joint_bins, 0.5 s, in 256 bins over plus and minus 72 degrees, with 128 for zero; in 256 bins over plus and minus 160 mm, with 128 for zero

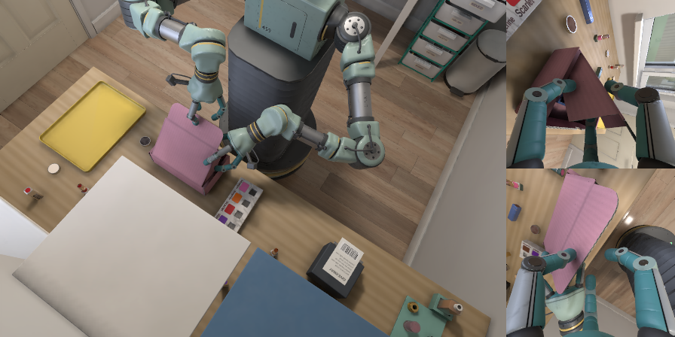R joints 100 16 -78 101 135 -127 -51, 492 -21 201, 21 0 -98, -98 0 -21, 49, tips 0 -33 147, 28 17 147, -28 16 147. L joints 66 41 -72 124 49 -70 -85, 568 59 114, 72 -49 -49, 59 6 81, 49, tips 0 32 147, 29 -17 147, -28 -16 146. Torso joints 253. Base. Camera 872 332 1035, -35 -15 -92, -54 84 7

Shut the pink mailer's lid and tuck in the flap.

128 128 128 128 128 128 128 89 128 128 128 128 128 128 128 128 128 139 132 122 126 144 134 107 132 128 139 129 139 122 128 120 123 129 128 128 128 128
